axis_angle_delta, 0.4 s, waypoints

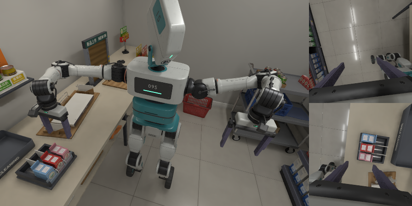R 441 -378 222, 1 -1 -100, 2 -100 1, 94. L 326 441 308, 0 0 -100, 0 -100 0, 128. Base. Camera 854 174 851, -78 -17 -60, -27 96 7

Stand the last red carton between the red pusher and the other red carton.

right position: -4.1 1.4 2.4; rotation: 0.74 0.67 -0.08 0.7; gripper: 10.0
left position: 0.0 0.0 0.0
